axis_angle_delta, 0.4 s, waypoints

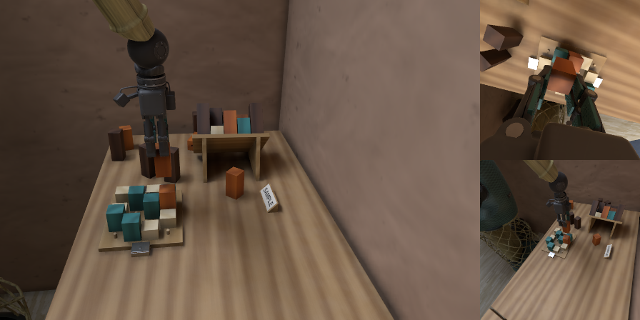R 631 -289 195, 2 0 -100, -43 -90 -1, 37. Base. Camera 335 -1075 591, 50 73 -47, 83 -55 3

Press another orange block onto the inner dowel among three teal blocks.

position: -2.7 2.2 -1.3; rotation: 0.46 0.88 0.08 0.5; gripper: 0.0
base: 0.0 0.0 0.0
